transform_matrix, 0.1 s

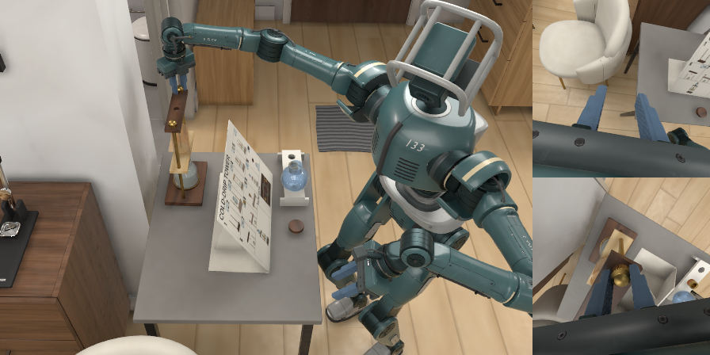R 476 -612 376, 0 0 -100, -98 -19 0, 23. L 477 249 424, 53 -37 -77, -57 -82 0, 39. Base. Camera 942 691 1450, -35 -57 -74, -86 51 2
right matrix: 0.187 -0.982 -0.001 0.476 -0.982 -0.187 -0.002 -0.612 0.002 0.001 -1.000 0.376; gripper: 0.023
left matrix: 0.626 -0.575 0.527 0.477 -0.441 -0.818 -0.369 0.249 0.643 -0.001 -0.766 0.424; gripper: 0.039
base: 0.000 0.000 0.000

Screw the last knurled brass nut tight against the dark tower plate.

right matrix: -0.295 -0.955 -0.002 0.477 -0.955 0.295 -0.001 -0.612 0.002 0.001 -1.000 0.376; gripper: 0.000
left matrix: 0.626 -0.577 0.525 0.477 -0.442 -0.817 -0.371 0.249 0.642 0.001 -0.766 0.424
